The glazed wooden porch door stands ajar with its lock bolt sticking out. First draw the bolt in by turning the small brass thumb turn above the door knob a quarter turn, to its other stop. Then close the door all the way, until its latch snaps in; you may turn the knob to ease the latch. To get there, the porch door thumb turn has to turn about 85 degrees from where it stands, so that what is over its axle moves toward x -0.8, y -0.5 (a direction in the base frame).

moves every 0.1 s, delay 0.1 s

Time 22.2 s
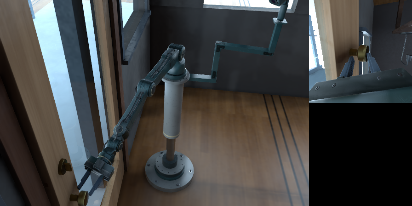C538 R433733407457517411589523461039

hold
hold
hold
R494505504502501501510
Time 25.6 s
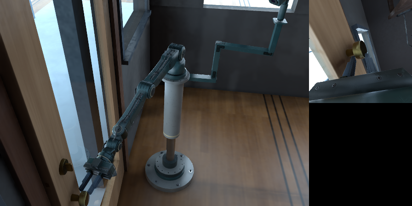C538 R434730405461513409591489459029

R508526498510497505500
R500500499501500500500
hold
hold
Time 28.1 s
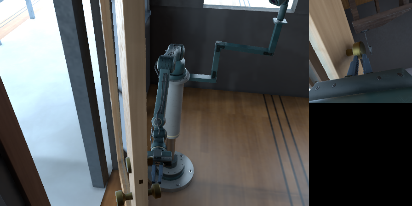C538 R501730416493514401599494492014

hold
hold
hold
hold
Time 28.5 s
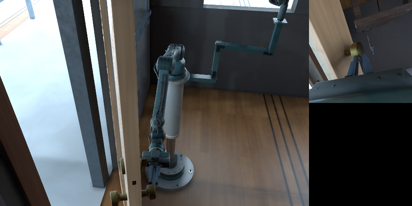C538 R498730415490514401599494489013

hold
R501500504501502497532
R500498508502505492537
R499497508505509485500
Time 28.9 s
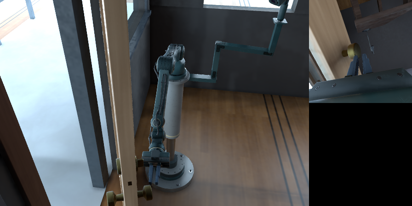C538 R498731416489515402599491487013

R499497505507513479540
R499497502508515474529
R498498499509517472519
R498498497509517472500
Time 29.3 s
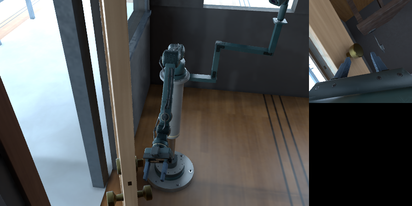C538 R498729418479528406590467471061

R499498495508517472506
R498499495509517472500
R499499494509517471500
R498500493509517472500
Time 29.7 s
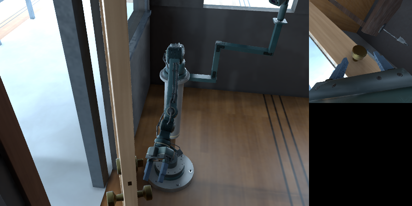C538 R497729415473552419554439442078

R498503492508516474500
R498503494506512480500
R498503496504508486500
R499502498502504493500
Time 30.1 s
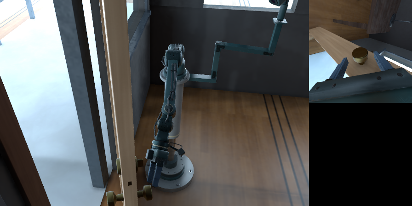C538 R496729413478568430518433428078

R500501499501501498500
hold
hold
R498507493500499500497
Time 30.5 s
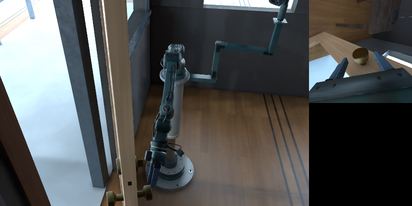C538 R496730412479570432513433427078

R496513487500499500492
R496515487
R497511489
R498507494
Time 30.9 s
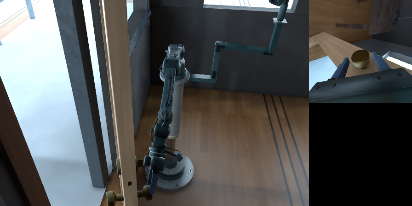C538 R495734408480570432514433427070

hold
hold
R500500500500500500460
R500500500500500500460
R500500500500500500460
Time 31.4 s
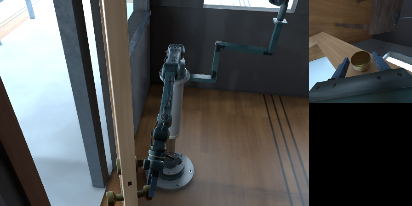C538 R494736407480570432514433427070

R500500500500500500460
R500500500500500500490
R500500500500500500490
R500500500500500500490
R502500500
R506500501500499500500
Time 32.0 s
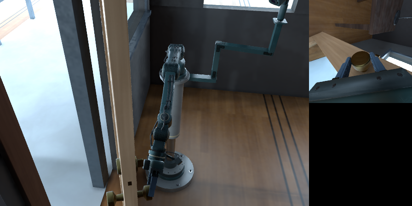C538 R494736407480570432514433427055

R516500504500498500500
R527500507500496500500
R542500512500494499500
R552500516501492499500
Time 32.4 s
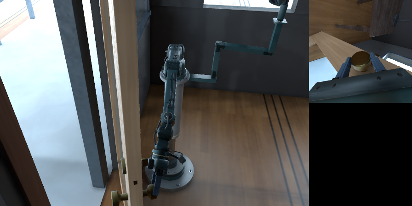C538 R500736408481570431517433428055

R557500519501492499500
R557500520501492499500
R550500519502493499500
R542500517502494499500
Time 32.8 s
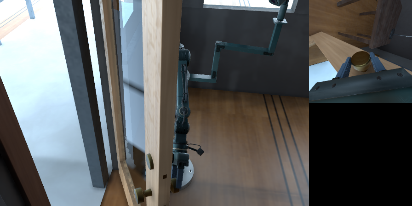C538 R525736417491569429526432431054

R530500513501496500500
R521500509501497500500
R511500504
R505500501501500500518
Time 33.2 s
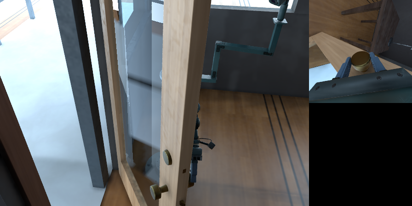C538 R535736422495570429529433432054

hold
hold
hold
hold
hold
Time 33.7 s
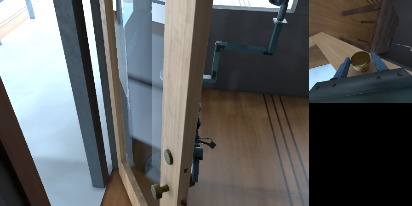C538 R535736421495570429529433432072

R500500500501500500500
R500499501504500502500
R500499502507500503500
R501498502511500505500
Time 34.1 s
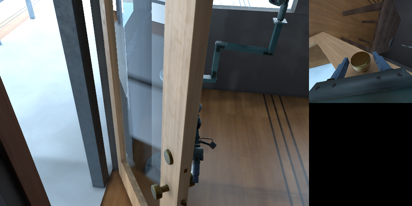C538 R535736422494572431530435430072

R500498502514500506500
R501498502515500506500
R501498502514500506500
R501497502514500506500
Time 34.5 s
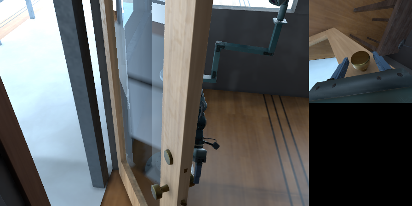C538 R535735422488583445534452419072

R501497502514500506500
R501499501511500505500
R501500501507500503500
R500500501
